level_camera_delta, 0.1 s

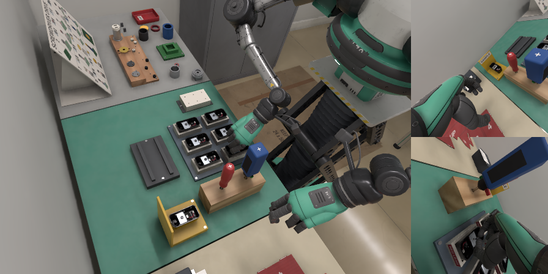R 183 752 524, -28 95 17, -61 -4 -79, 0, tips 17 36 106, 19 54 108, 7 44 67, -10 41 60, -22 41 54. L 258 582 233, 0 100 3, 98 0 20, 54, tips 15 -12 124, 23 -81 125, 6 -81 126, -10 -40 66, -21 -40 59. Base. Camera 1584, 9 80 59, 99 -11 0

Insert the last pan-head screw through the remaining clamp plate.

R501504500t501503499i501498499m500500499r499500499l500500500 L500500500500500500501t500501500i500500500l500500500 B500500500
